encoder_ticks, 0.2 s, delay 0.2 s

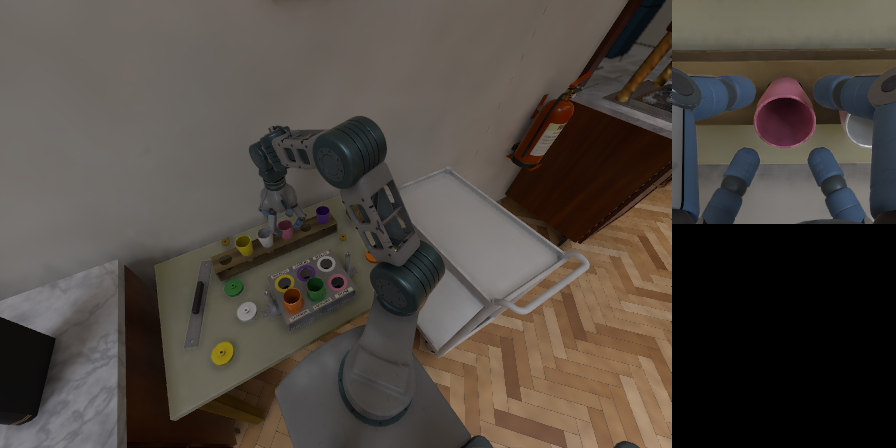R joints 50 -68 30 91 0 58 -26, 572 -1 120, 0 0 -100, 72 69 0, 62, tips 0 -41 158, 41 0 158, 0 41 158, -41 0 158. Torso joints 583. Base. Camera 7 125 751, 57 -32 -76, -49 -87 0
2622,1277,2395,3087,2049,2712,1748,62,0,-41,158,41,0,158,0,41,158,-41,0,158,583,0,0,2048

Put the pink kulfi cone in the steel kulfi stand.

2623,1274,2419,3101,2049,2673,1744,44,0,-31,158,33,0,158,0,31,158,-32,0,158,583,0,0,2048
